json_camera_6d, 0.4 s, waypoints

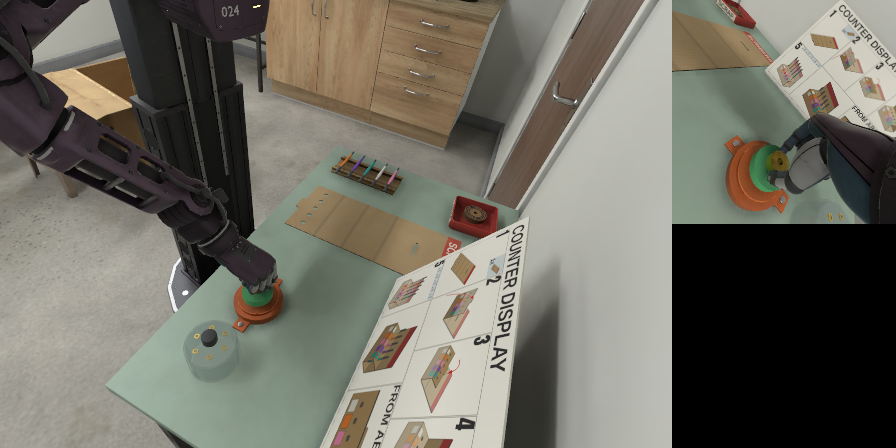R -140 109 638, -9 71 70, 97 24 -11, 12, tips 12 21 104, 13 54 105, 6 37 54, -8 34 49, -18 33 44. Base. Camera 598, 10 -71 -70
{"arm": {"position": [-0.140, 0.109, 0.638], "rotation": [0.243, -0.665, 0.706, 0.965, 0.236, -0.110], "gripper": 0.012, "thumb": [0.012, 0.021, 0.104], "index": [0.013, 0.054, 0.105], "middle": [0.006, 0.037, 0.054], "ring": [-0.008, 0.034, 0.049], "little": [-0.018, 0.033, 0.044]}, "base": [0.000, 0.000, 0.000]}

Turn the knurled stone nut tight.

{"arm": {"position": [-0.142, 0.109, 0.638], "rotation": [0.929, -0.187, 0.321, 0.358, 0.682, -0.638], "gripper": 0.000, "thumb": [0.015, 0.037, 0.100], "index": [0.015, 0.041, 0.101], "middle": [0.006, 0.038, 0.052], "ring": [-0.008, 0.035, 0.047], "little": [-0.018, 0.034, 0.043]}, "base": [0.000, 0.000, 0.000]}
